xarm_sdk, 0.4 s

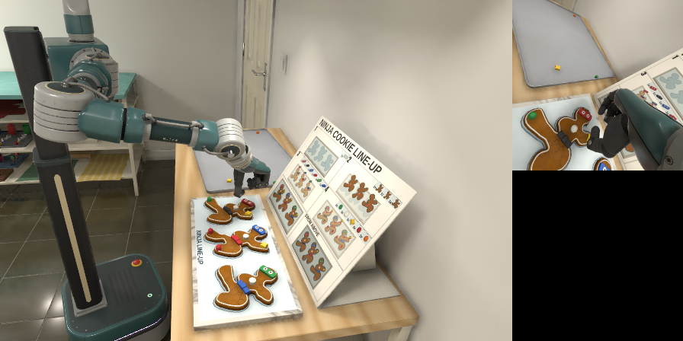R 340 -523 75, -1 0 -100, 92 39 -1, 13, tips 17 27 106, 17 67 108, 6 43 74, -10 41 65, -22 40 58. Base. Camera -67 -1187 554, 48 74 -46, 85 -52 5
arm.set_servo_cartesian([339.6, -523.5, 75.4, -179.7, -0.3, 112.9])
arm.set_gripper_position(119)
arm.move_thumb(17.3, 26.6, 106.4)
arm.move_index(17.3, 66.8, 107.5)
arm.move_middle(6.5, 43.2, 74.1)
arm.move_ring(-10.0, 41.2, 65.0)
arm.move_little(-21.6, 39.8, 58.5)
base.move(0.0, 0.0, 0.0)

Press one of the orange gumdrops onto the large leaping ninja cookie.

arm.set_servo_cartesian([375.5, -427.6, 80.1, -179.6, -0.2, 110.5])
arm.move_index(17.9, 67.3, 107.6)
arm.move_middle(6.5, 43.5, 73.7)
arm.move_ring(-10.1, 40.7, 65.4)
arm.move_little(-20.8, 39.4, 59.8)
